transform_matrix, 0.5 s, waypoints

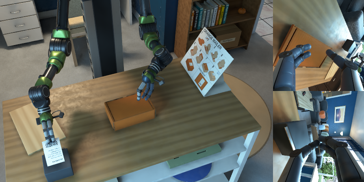R 813 -480 154, 98 1 -21, 21 0 98, 0, tips 0 -5 144, 12 7 146, -12 7 146. L 702 1 161, 28 -45 -85, 45 -72 53, 40, tips 0 29 146, 12 -28 147, -12 -28 147. Base. Camera 1705 -360 1241, -68 22 -70, 33 94 -2
right matrix: -0.015 0.214 0.977 0.813 1.000 0.005 0.014 -0.480 -0.001 0.977 -0.214 0.154; gripper: 0.000; thumb: 0.000 -0.005 0.144; index: 0.012 0.007 0.146; middle: -0.012 0.007 0.146
left matrix: 0.848 0.450 0.281 0.702 0.530 -0.717 -0.452 0.001 -0.002 0.532 -0.847 0.161; gripper: 0.040; thumb: 0.000 0.029 0.146; index: 0.012 -0.028 0.147; middle: -0.012 -0.028 0.147
base: 0.000 0.000 0.000

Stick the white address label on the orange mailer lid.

right matrix: -0.015 0.213 0.977 0.818 1.000 0.005 0.014 -0.480 -0.002 0.977 -0.213 0.175; thumb: 0.000 0.008 0.137; index: 0.012 -0.004 0.141; middle: -0.012 -0.005 0.140
